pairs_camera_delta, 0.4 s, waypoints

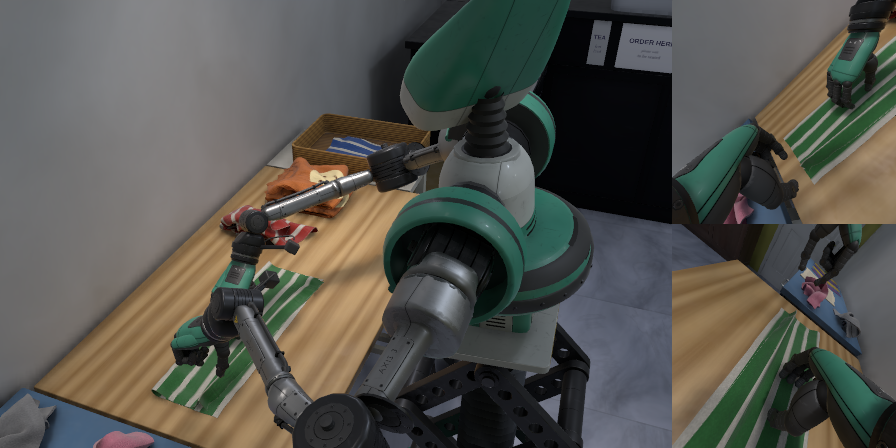R -198 214 1439, 3 84 55, -42 51 -75, 46, tips 15 16 124, 21 77 125, 4 77 125, -13 78 122, -28 80 109. L -224 249 1191, 3 84 55, 84 28 -47, 19, tips 15 -23 124, 15 -70 126, 7 -43 74, -10 -40 66, -22 -39 60. Base. Camera 978, -3 -84 -55

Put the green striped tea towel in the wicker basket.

R: position x=+0 y=+2 z=+2 rotation rx=+0.0 ry=+0.0 rz=+0.1 grip=-1 thumb thumb_x=+0 thumb_y=-1 thumb_z=+0 index index_x=+0 index_y=+0 index_z=+0 middle middle_x=+0 middle_y=+0 middle_z=+0 little little_x=+0 little_y=+0 little_z=+0 | L: position x=+0 y=+0 z=+0 grip=-1 thumb thumb_x=+0 thumb_y=+0 thumb_z=+0 index index_x=+0 index_y=+1 index_z=+0 middle middle_x=+0 middle_y=-1 middle_z=-1 ring ring_x=+0 ring_y=+0 ring_z=+0 little little_x=+0 little_y=+0 little_z=+0 | base forward=+0 left=+0 turn_left=+0.0
